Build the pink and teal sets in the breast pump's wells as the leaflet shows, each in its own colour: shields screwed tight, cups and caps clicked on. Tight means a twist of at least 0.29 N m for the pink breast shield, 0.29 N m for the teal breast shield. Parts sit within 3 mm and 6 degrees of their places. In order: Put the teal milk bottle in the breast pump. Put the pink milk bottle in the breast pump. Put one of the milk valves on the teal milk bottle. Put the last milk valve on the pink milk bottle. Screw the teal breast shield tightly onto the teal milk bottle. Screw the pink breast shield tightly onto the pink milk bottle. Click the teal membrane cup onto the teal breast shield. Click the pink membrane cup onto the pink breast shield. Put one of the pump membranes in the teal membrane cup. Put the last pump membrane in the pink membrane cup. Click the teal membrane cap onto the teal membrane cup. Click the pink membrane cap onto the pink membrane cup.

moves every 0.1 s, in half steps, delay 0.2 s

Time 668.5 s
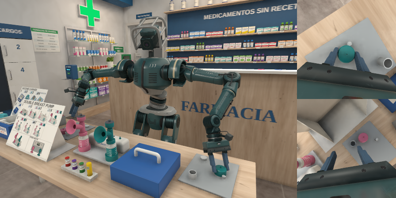C513 R368594534461590478450500587065e381531621 L579623425509590457402500480051e616533496

R426564533500526500500e498504495 L500500500500500500497
R446560525500522500500
R464542514500516500500 L501500498500500500497
R486522506
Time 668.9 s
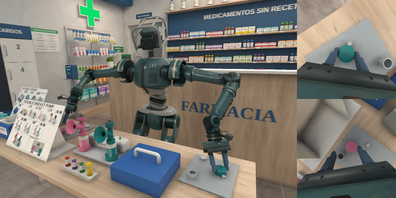C513 R352608543458590486468500595065e380533620 L579623425509590457402500480050e616533496

L500500500
hold
hold
R500500500
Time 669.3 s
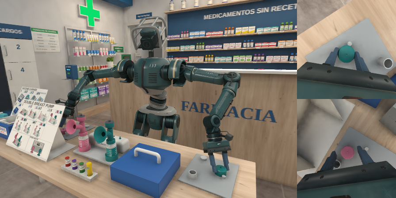C513 R348612544458590488473500596065e380534619 L579623425509590457402500480049e616533496

L500496500
L495472502500504500500
L482444505500508500500
L458428513500516500500
L435426520500522500500
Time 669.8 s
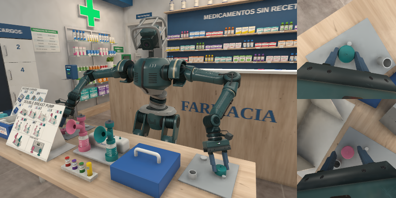C513 R348612544457590488473500596065e380534619 L578621425509590457402500481049e617532496

L420432523500524500500
L412440526500524500500
L406444528500524500500
L406448528500524500500
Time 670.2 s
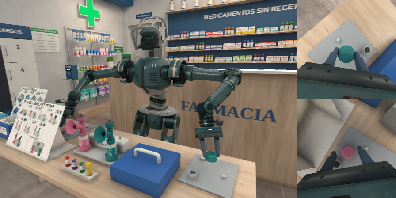C513 R348612544457590488473500596065e380534619 L566606429502590455400500495049e618527498

L406450528500524500500e478516472
L404452529502524501500e474516467
L403452531502524501500e465518461
L403456531500524500500
